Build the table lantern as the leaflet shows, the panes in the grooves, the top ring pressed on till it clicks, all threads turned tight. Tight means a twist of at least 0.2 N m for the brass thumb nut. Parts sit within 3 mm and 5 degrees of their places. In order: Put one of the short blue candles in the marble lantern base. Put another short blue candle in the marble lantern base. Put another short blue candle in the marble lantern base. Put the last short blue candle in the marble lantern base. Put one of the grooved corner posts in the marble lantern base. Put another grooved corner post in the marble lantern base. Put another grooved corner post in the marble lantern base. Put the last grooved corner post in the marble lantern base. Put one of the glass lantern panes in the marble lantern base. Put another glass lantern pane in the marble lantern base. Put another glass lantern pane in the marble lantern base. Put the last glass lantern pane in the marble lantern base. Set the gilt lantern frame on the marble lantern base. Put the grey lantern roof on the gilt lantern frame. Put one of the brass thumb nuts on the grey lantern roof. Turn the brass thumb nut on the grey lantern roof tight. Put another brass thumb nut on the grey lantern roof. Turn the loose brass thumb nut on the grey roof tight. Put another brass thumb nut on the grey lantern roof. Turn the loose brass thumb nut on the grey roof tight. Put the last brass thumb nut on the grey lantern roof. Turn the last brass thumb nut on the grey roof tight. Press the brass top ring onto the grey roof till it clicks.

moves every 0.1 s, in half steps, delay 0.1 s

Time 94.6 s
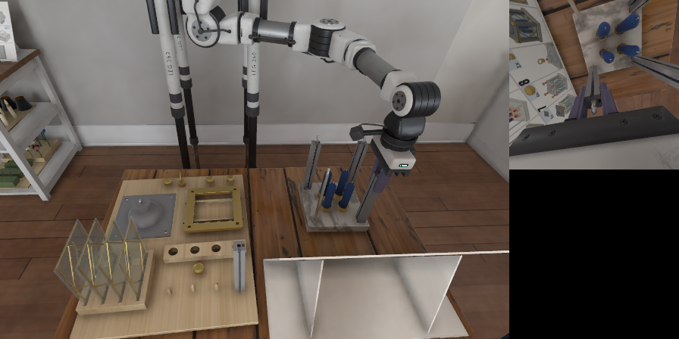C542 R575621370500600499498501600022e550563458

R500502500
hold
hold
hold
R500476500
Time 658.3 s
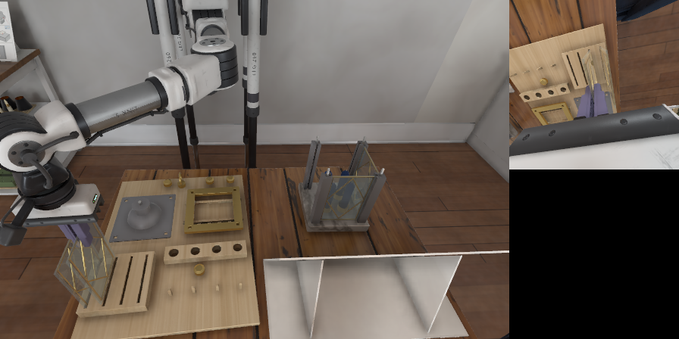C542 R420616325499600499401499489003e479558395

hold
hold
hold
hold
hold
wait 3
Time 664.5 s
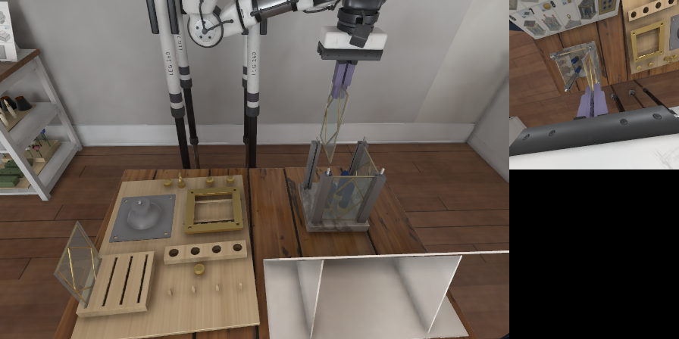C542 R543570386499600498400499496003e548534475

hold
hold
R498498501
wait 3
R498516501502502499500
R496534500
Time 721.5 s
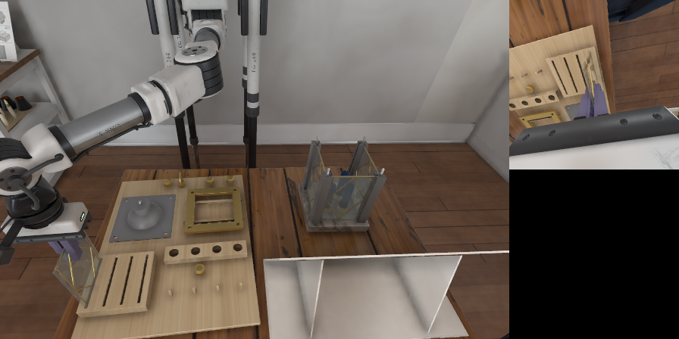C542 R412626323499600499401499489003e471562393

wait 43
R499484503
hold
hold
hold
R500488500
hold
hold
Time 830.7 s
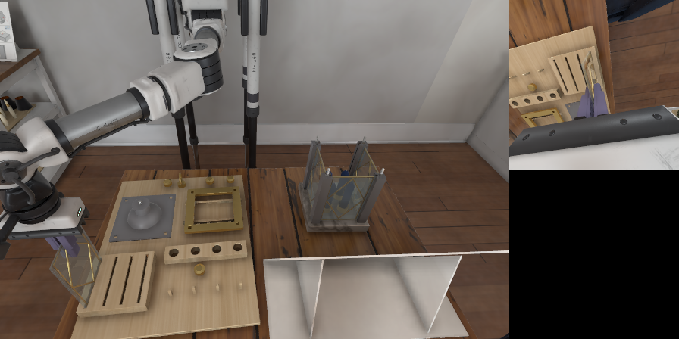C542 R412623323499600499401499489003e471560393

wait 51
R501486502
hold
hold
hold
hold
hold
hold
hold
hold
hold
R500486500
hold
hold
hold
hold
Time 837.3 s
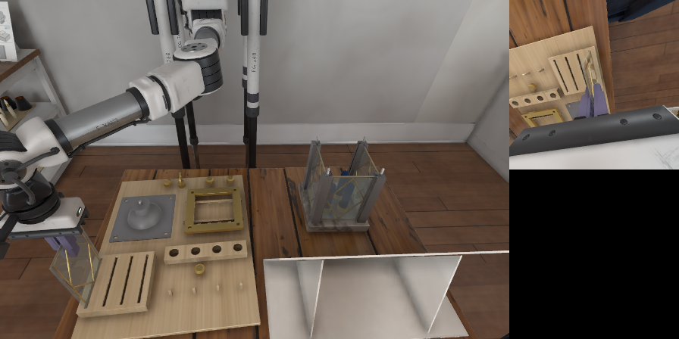C542 R412623323499600499401499489003e470560393

hold
hold
hold
hold
hold
hold
hold
hold
hold
hold
hold
hold
hold
hold
hold
hold
hold
hold
hold
hold
hold
hold
hold
hold
hold
hold
hold
hold
hold
hold
hold
hold
hold
hold
hold
hold
R499486503
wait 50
R501486502
hold
hold
hold
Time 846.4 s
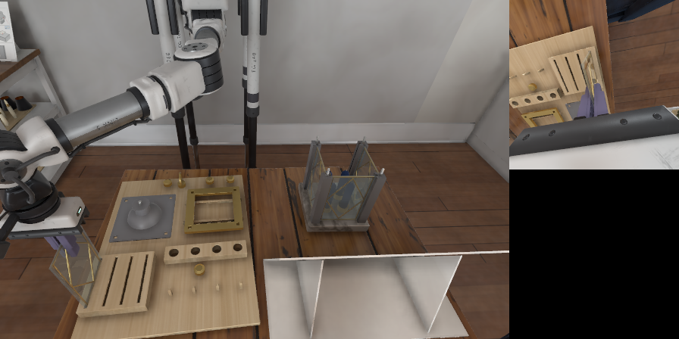C542 R412623323499600499401499489003e471560393

hold
hold
hold
hold
hold
hold
hold
R500486500
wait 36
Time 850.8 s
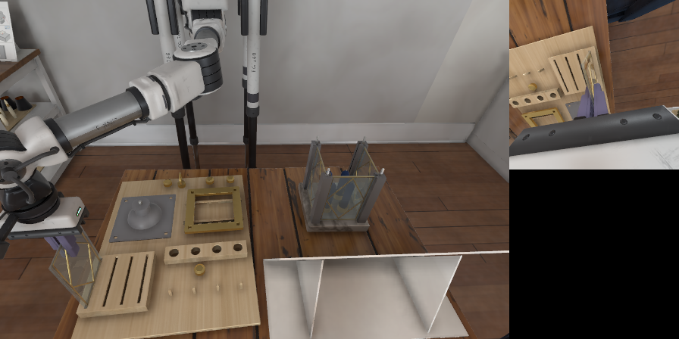C542 R412622323499600499401499489003e470560393

hold
hold
hold
hold
hold
hold
hold
hold
hold
hold
hold
hold
hold
hold
hold
hold
hold
hold
hold
hold
hold
hold
hold
hold
hold
hold
hold
hold
hold
R501486502
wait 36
R499486503
hold
hold
R500486500
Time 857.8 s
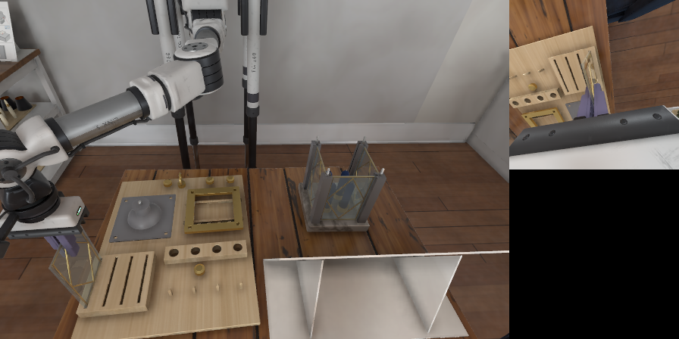C542 R412622323499600499401499489003e471560393

hold
hold
hold
R501486502
hold
hold
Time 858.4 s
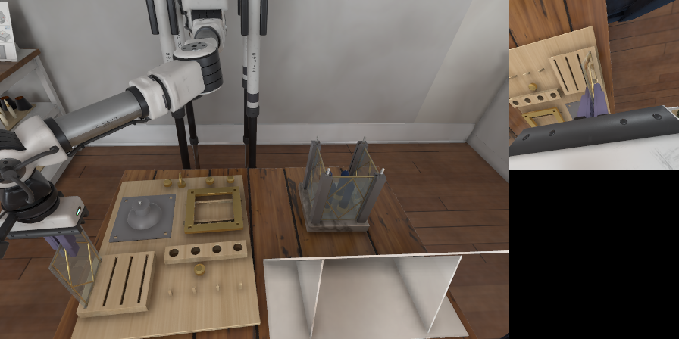C542 R412622323499600499401499489003e470560393

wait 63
R501484502
hold
hold
hold
hold
hold
hold
hold
hold
hold
hold
hold
hold
hold
hold
hold
hold
hold
hold
hold
hold
hold
hold
hold
hold
hold
hold
hold
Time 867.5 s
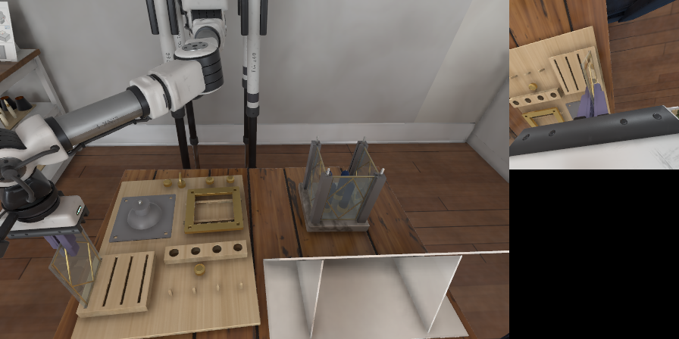C542 R413622323499600499401499489003e471560393

hold
hold
hold
R498486501
hold
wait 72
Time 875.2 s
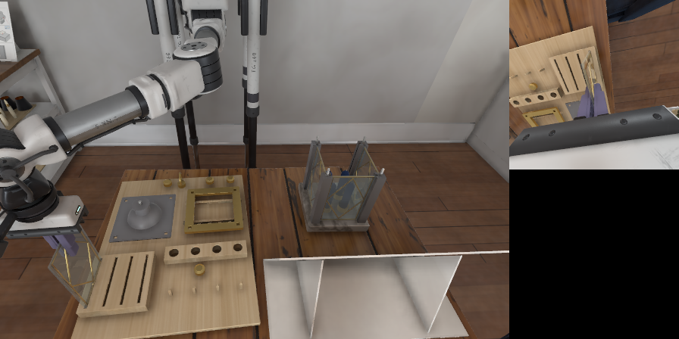C542 R412622323499600499401499489003e470559393

hold
hold
hold
hold
hold
hold
hold
hold
hold
hold
hold
hold
hold
hold
hold
hold
hold
hold
hold
hold
R501486502
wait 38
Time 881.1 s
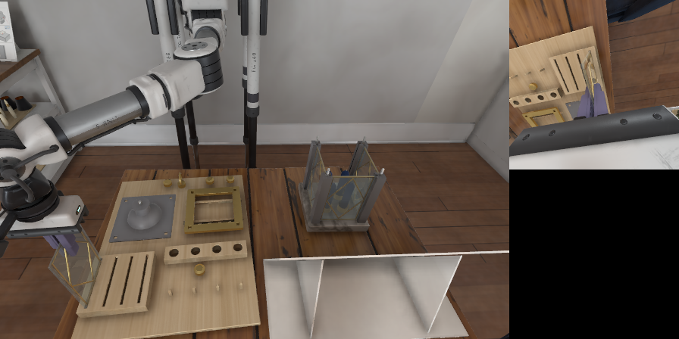C542 R412621323499600499401499489003e471559393

hold
R500504500
hold
hold
hold
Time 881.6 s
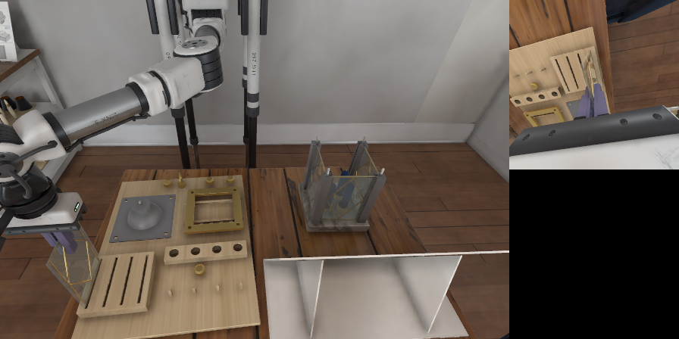C542 R412620323499600498401499489003e471559393

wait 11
R500494500
R500488500
R500486500
R500490500
hold
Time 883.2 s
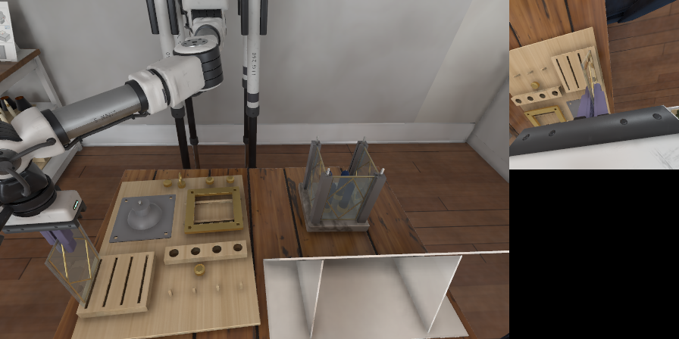C542 R412619323499600498401499489003e471558393

hold
hold
R504474502500498500500
R511450507500496500500
R535440519500490500500
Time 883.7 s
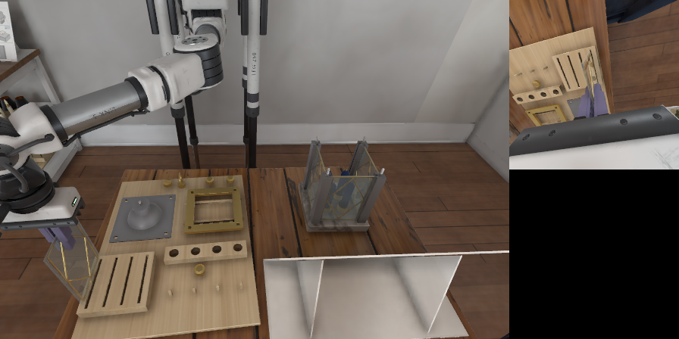C542 R413615323499600498401499488003e471557394

R560450533500482500500
R589458546500474500500
R606462557501470502500
R613462562501468502500
R616462563500466500500
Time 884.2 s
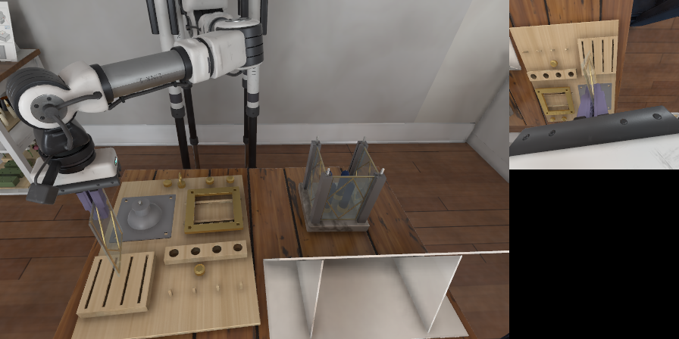C542 R432604333499600498405498469003e492549399

R616464563500466500500
R617464564502466499500
R615464565503466501500e595480578
R614464564503466501500
R616464563501466502500
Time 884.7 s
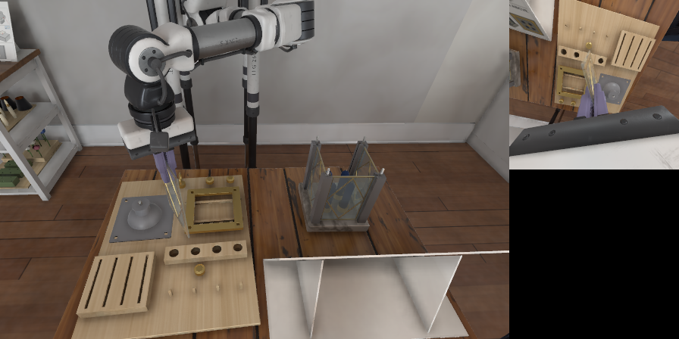C542 R461595349499600498418498443003e519542416

R617464564500466500500
R617464564500466500500
R615464565502466499500
R617464564503466501500
R615464565501466502500
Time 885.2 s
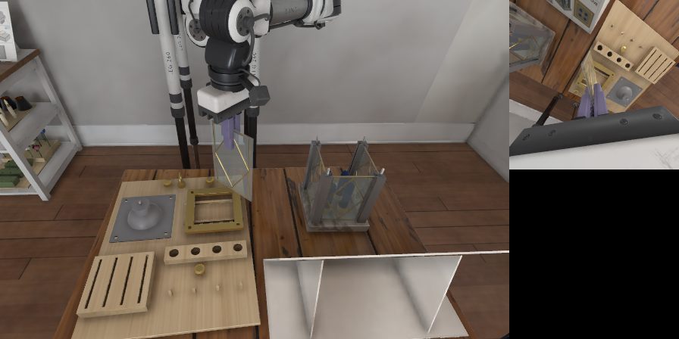C542 R490586365499600498438498421003e537536440

R615466565500464500500e537494599
R614466564502466499500e528492595
R614466564502466499500e520490591
R614464564500466500500
R614464564501466502500
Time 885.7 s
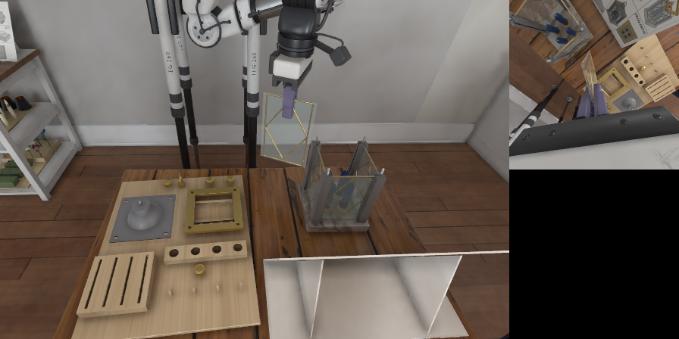C542 R519578381499600498465498407003e546534465

R614464564501466502500
R614466564502466499500
R611468563502468499500
R597474555500472500500
R579484545500476500500
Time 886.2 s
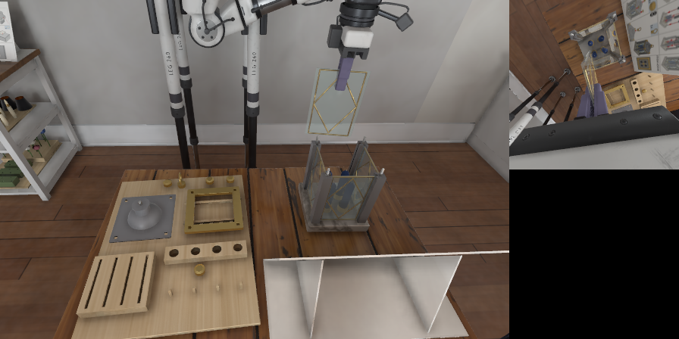C542 R548569396499600499493499400003e547531484

R551510530502484499500
R528530516502492499500
R510530505
hold
R500500500
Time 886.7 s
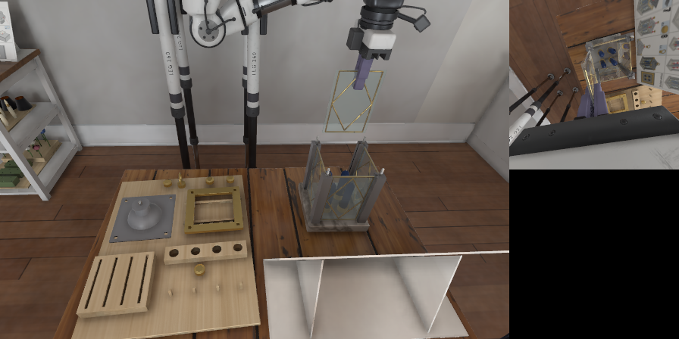C542 R558573402499600499503499400003e548533490

hold
hold
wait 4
R498512501
R497526502500498500500
R498536501
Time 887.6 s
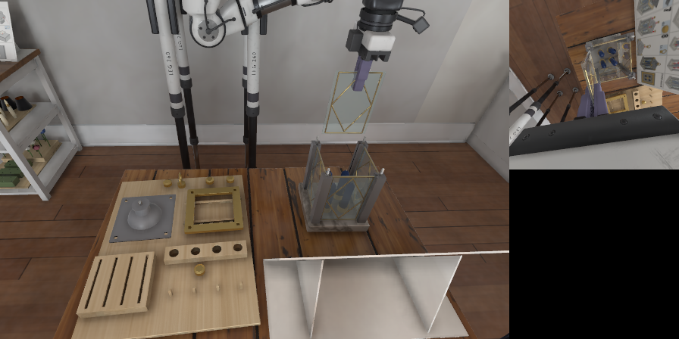C542 R558574402499600499503499400003e548533490

R500536500
R500530500
R500522500
R500520500
R500518500
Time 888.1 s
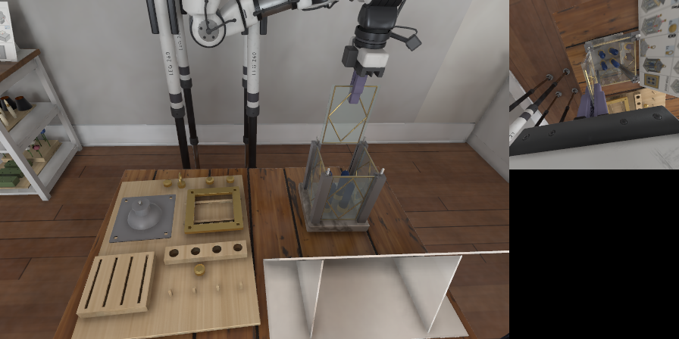C542 R558582402499600499504499400003e549537491

hold
R500502500
hold
hold
R500526500
R500556500
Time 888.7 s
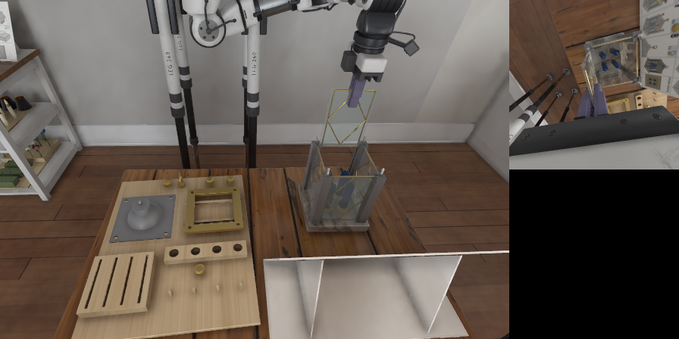C542 R558584402499600499504499400003e549538492

R500586500e511548507
R500598500
R500606500
R500606500
R500598500
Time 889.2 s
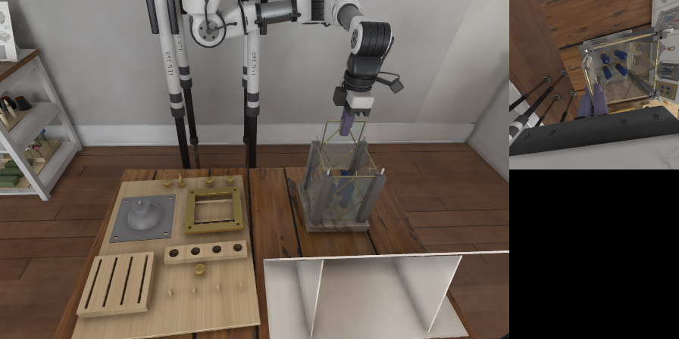C542 R558607402499600499504499400003e552548493

R499584498
R499560498
R500536500
R500516500
hold
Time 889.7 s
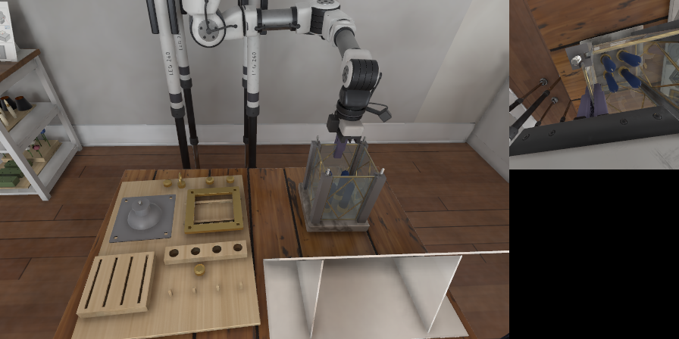C542 R558623402499600499503499400003e553557492

hold
R500508500499500498517
hold
hold
hold
hold
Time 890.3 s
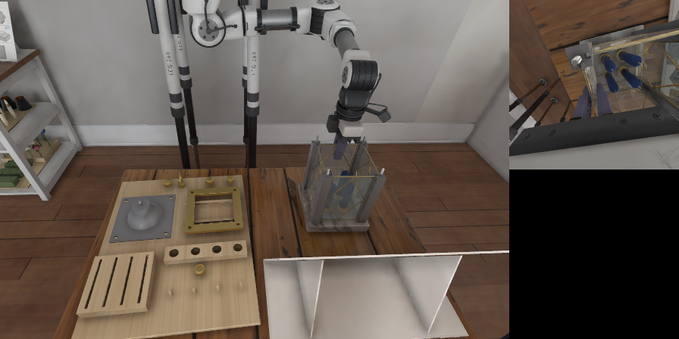C542 R558624402499600499503499400018e553558493

R500496500500500500500
R500498500
hold
hold
R501476502
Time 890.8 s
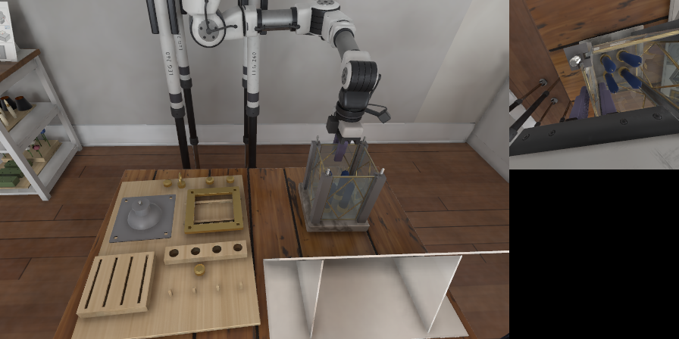C542 R558624402499600499503499400020e553558492

R500450500
R500420500
R494410499500502500522
R480418494500514500500
R457438487500528500500e497476488
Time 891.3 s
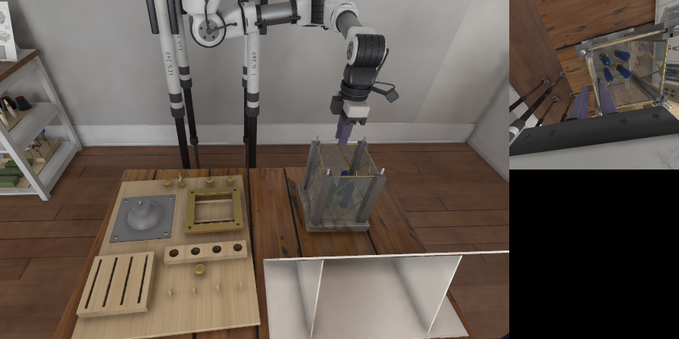C542 R557608402500600499502499400021e552550493

R424462476500548500500e500488477
R400480470500562500500e502498461
R386502464500572500500
R384522463500572500500
R392550465500566500500
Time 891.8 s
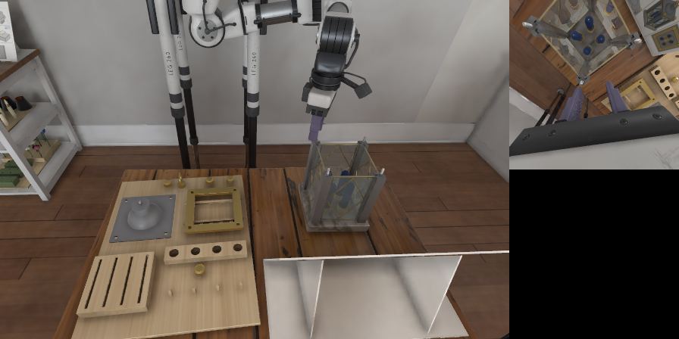C542 R535602395499600499455499411042e552547486

R404572470500560500500
R412586472500556500500
R415590472500552500500
R416592474500552500500
R416592474500552500500e493556434
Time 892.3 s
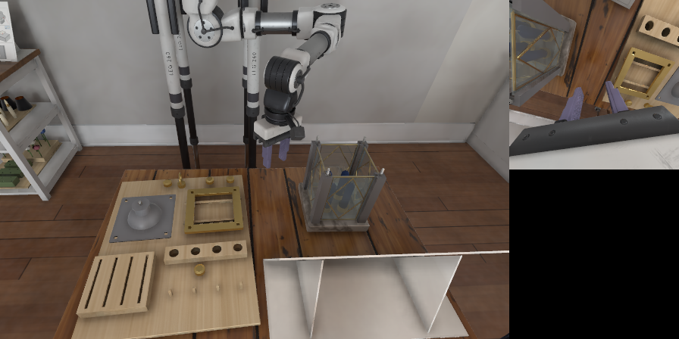C542 R511622388499600499417499444042e552556471

R418592473500552500500
R419588475500548500500
R433576478498542501500
R448556485498532501500
R471532492498518501500
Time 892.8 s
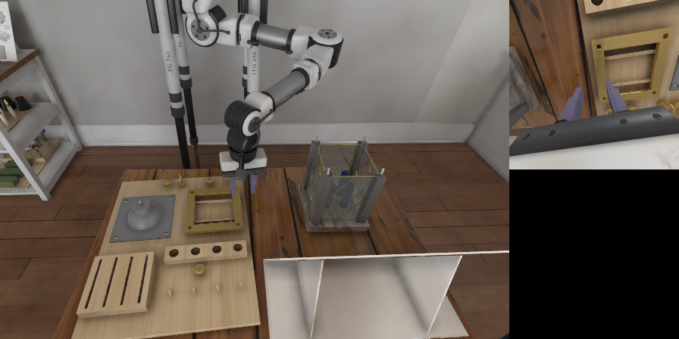C542 R492643383499600500401499483042e548568453

R488512496
R499502498500502500500
R500500500
hold
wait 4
R498526501
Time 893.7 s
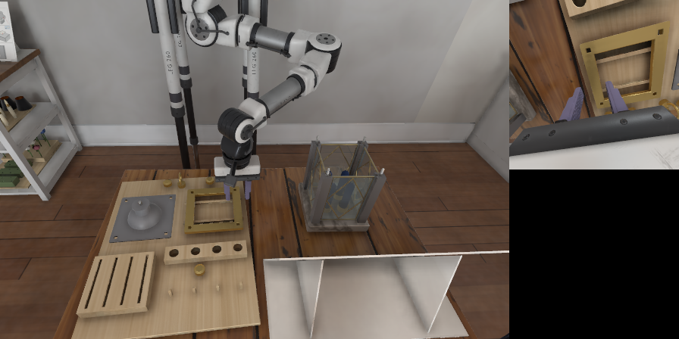C542 R489646382499600500401499489042e547570450

R497550502
R497562502
R500554500
R500534500
R500514500
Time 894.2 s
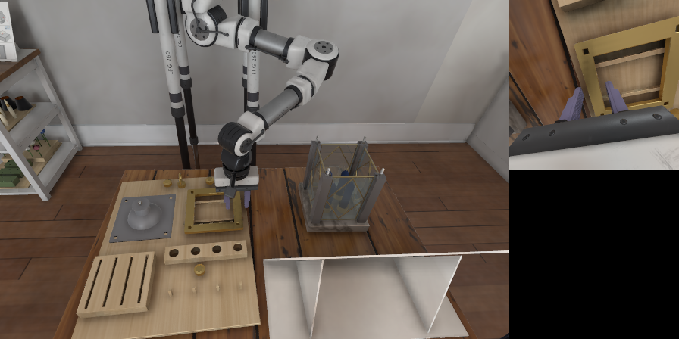C542 R489657382499600500401499489042e546576449

hold
R500500500500498500460
R500500500500498500460
R500500500500500500460
R500500500500500500463
